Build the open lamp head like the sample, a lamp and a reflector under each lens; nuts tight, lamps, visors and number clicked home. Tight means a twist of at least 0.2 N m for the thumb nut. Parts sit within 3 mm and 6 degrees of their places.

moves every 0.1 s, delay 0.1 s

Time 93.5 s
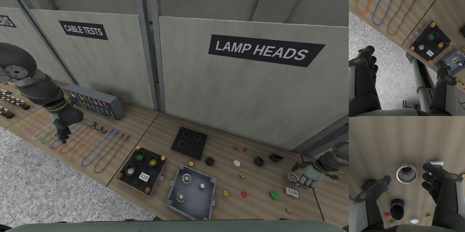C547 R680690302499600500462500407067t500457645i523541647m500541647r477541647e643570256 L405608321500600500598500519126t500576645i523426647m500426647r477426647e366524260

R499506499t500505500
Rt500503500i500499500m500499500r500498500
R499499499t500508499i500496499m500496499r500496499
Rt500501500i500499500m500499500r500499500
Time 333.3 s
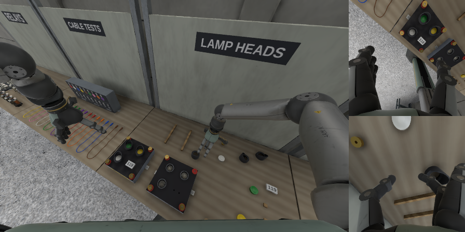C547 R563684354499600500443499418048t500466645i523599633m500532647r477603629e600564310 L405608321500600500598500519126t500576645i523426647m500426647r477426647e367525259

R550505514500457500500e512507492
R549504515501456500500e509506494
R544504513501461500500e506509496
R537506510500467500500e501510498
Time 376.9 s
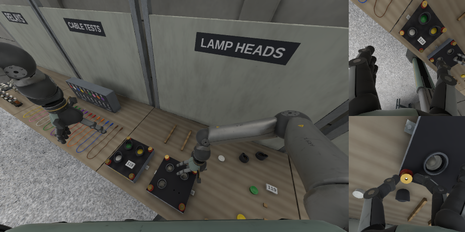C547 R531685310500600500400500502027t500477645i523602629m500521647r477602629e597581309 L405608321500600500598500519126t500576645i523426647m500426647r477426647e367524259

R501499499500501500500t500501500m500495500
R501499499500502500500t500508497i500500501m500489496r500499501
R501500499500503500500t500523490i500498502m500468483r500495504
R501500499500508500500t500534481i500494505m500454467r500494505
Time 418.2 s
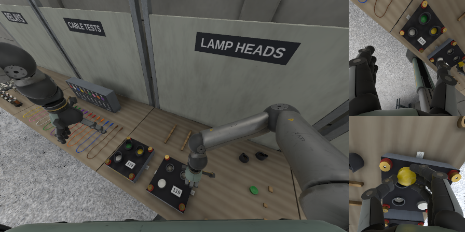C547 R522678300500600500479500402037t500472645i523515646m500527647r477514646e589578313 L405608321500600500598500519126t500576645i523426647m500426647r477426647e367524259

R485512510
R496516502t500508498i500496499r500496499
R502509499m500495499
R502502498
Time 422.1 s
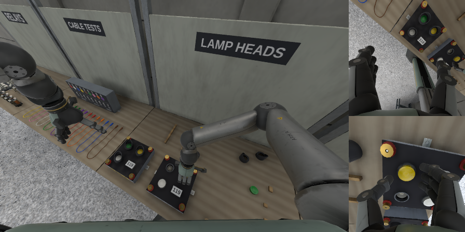C547 R517679304499600500479500402063t500459645i523537647m500540647r477536647e582578315 L405608321500600500598500519126t500576645i523426647m500426647r477426647e367524259

R546494491500503500500t500499500i500502500m500501500
R553502490500504500500t500501500m500499500e548495479
R554507490500504500500t500502500m500498500e550496474
R553507491500504500500e550496469
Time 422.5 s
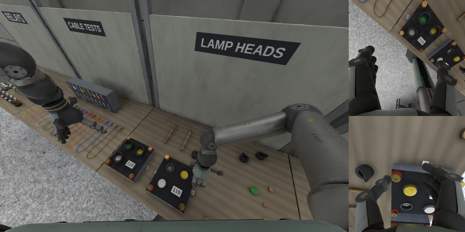C547 R539678300499600500473500404067t500457645i523540647m500542647r477540647e605574306 L405607321500600500598500519126t500576645i523426647m500426647r477426647e367524259

R554508490500504500500e550496463
R553508490500504500500e548495459
R554508490500504500500e544494455
R554507490500504500500
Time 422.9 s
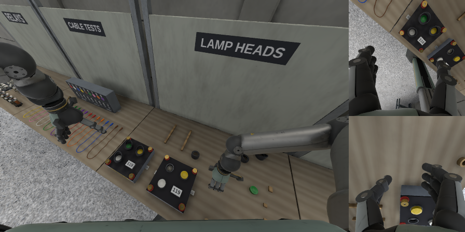C547 R563682296500600500467500406065t500458645i523540647m500541647r477540647e627571288 L405608321500600500598500519126t500576645i523426647m500426647r477426647e367524259

R553507491500504500500
R554508490500504500500
R553508491500504500500e525498447
R553507491500504500500e519497450
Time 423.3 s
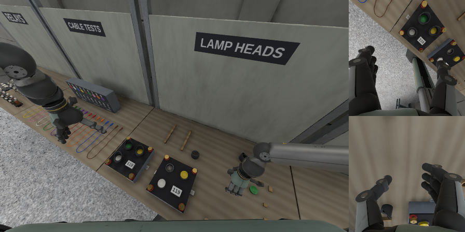C547 R586686293499600500462500408065t500458645i523540647m500541647r477540647e640569265 L405608321500600500598500519126t500576645i523426647m500426647r477426647e366524260

R554507491500504500500e514493456
R553508491500504500500
R550508492500504500500
R545508493501503500500
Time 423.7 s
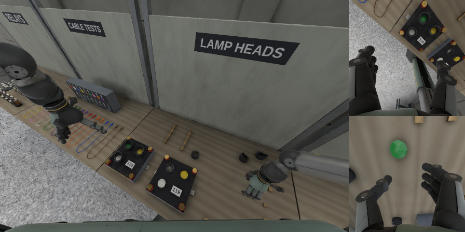C547 R607689290499600500457499410065t500458645i523540647m500540647r477540647e645567251 L405608321500600500598500519126t500576645i523426647m500426647r477426647e366524260

R529510495501502499500
R511513497500501499500
R502509499
hold
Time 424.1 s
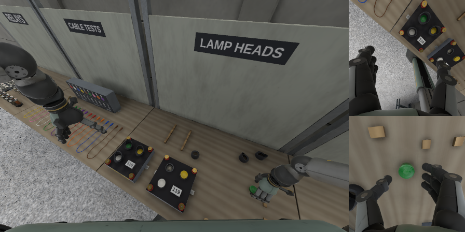C547 R617694288500600500455500411065t500458645i523540647m500540647r477540647e645566246 L405608321500600500598500519126t500576645i523426647m500426647r477426647e366524260

hold
hold
hold
hold
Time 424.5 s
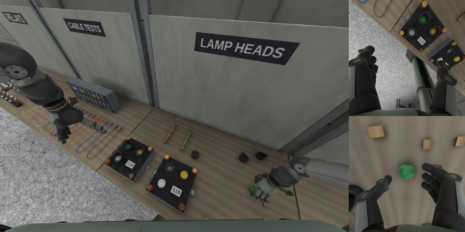C547 R617694288500600500455500411065t500458645i523540647m500540647r477540647e645566245 L405608321500600500598500519126t500576645i523426647m500426647r477426647e366524260

R499500500
R498500500
hold
hold
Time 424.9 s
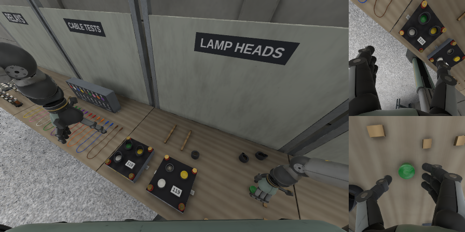C547 R617694288500600500455500411065t500458645i523540647m500540647r477540647e645567246 L405608321500600500598500519126t500576645i523426647m500426647r477426647e366524260

hold
R501502499t500503500i500496500m500497500r500496500
R501506499t500505500i500495500m500495500r500495500
R501510499i500495500r500495500
R501512500t500505500i500495500m500495500r500495500
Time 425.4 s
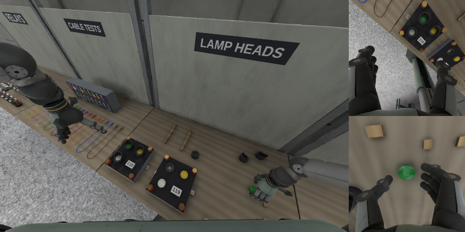C547 R617697288500600500455500411058t500461645i523536647m500537647r477536647e645567248 L405608321500600500598500519126t500576645i523426647m500426647r477426647e366524260

R500511499t500505500i500496500m500495500r500496500
R500507499t500502500i500499500m500499500r500499500
R499503499t500505499i500497499m500497499r500497499
Rt500502500i500499500m500498500r500498500
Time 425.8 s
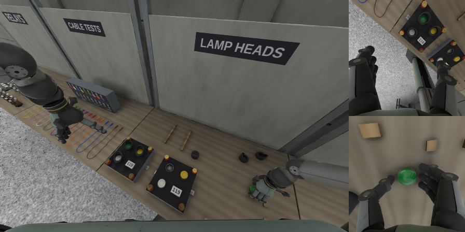C547 R617701288500600500455500411051t500465645i523533647m500533647r477533647e644569250 L405608321500600500598500519126t500576645i523426647m500426647r477426647e366524260

Rt500504499i500498499m500497499
Rt500501500i500499500m500499500
Rt500501500m500498500r500499500
Rt500504500i500496500m500496500r500495500
Rt500505500m500495500
Ri500496500m500495500r500495500
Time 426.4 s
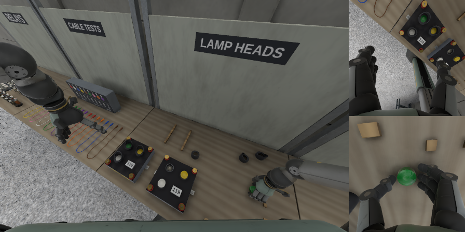C547 R617701288500600500455500411045t500468645i523530646m500530646r477530647e644569250 L405608321500600500598500519126t500576645i523426647m500426647r477426647e366524260

Rt500505500i500496500m500495500r500495500
Rt500499500i500496500m500501500r500495500
Rt500499500i500496500m500501500r500495500
Ri500496500r500495500
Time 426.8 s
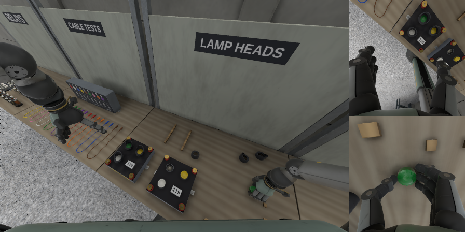C547 R617701288500600500455500411039t500471645i523526646m500528647r477524647e644569250 L405608321500600500598500519126t500576645i523426647m500426647r477426647e366524260

Ri500496500r500495500
Ri500496500r500495500
Ri500496500r500495500
Ri500496500r500495500
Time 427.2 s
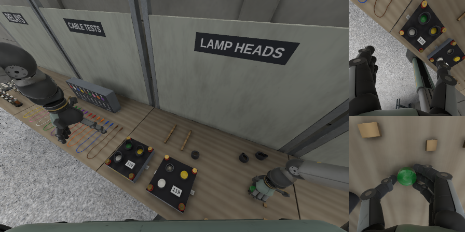C547 R617701288500600500455500411041t500470645i523521646m500529647r477518647e644569250 L405608321500600500598500519126t500576645i523426647m500426647r477426647e366524260

Ri500496500r500495500
Ri500496500r500498500
Ri500496501r500501500
Ri500496501r500501500
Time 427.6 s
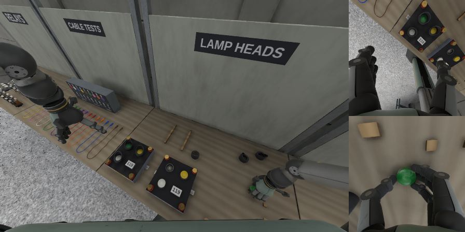C547 R617701288500600500455500411042t500469645i523517646m500529647r477514647e644569250 L405608321500600500598500519126t500576645i523426647m500426647r477426647e366524260

Rt500501500i500501500m500499500r500498500
Rt500505499i500499499m500497500r500496499
Rt500507498i500498498m500496499r500495498
Rt500508498i500497498
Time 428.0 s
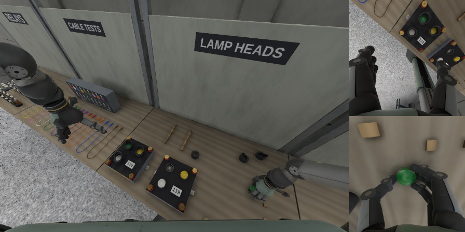C547 R617701288500600500455500411041t500470645i523516647m500528647r477514647e644569250 L405608321500600500598500519126t500576645i523426647m500426647r477426647e366524260

R500498499i500497498m500497499
R500493499t500508498i500496499m500496499r500496499
R498486500
R491477502
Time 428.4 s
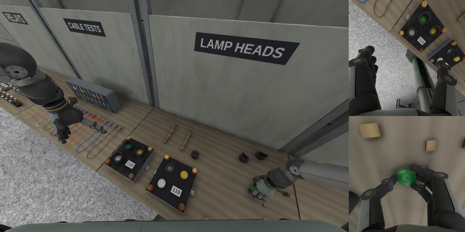C547 R617699288500600500455500411038t500471644i523515646m500527646r477513646e645568248 L405608321500600500598500519126t500576645i523426647m500426647r477426647e366524260

R481472503500499500500
R466477507
R454485510500498500500r500495499
R448489511t500507499i500497499r500496499
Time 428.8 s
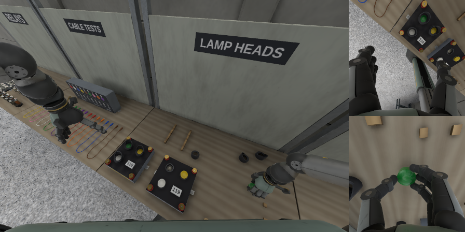C546 R609690290500600500455500411038t500471644i523515646m500527646r477513647e645567248 L405608321500600500598500519126t500576645i523426647m500426647r477426647e366524260

R447490511500498500500
R448490510500498500500
R448490510500497500500
R449490509e474508550
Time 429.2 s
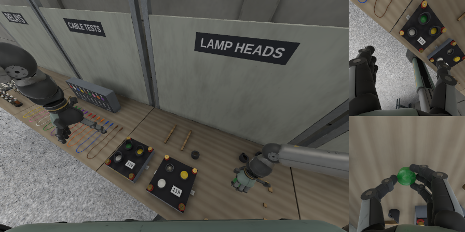C547 R586685295500600500458500409038t500471645i523515646m500527646r477513647e640571264 L405608321500600500598500519126t500576645i523426647m500426647r477426647e367524260

R449489510500498500500
R449489511500498500500
R448490511500498500500
R450491510500498500500
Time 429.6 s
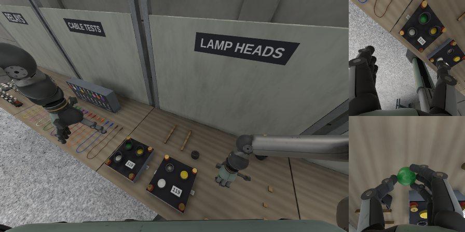C547 R561681301500600500462500408038t500471645i523515646m500527646r477513647e623576290 L405608321500600500598500519126t500576645i523426647m500426647r477426647e367524260

R449490511500498500500e455504541
R448490511500498500500e451501539
R449490510500498500500e449493536
R450490510500498500500e447486533
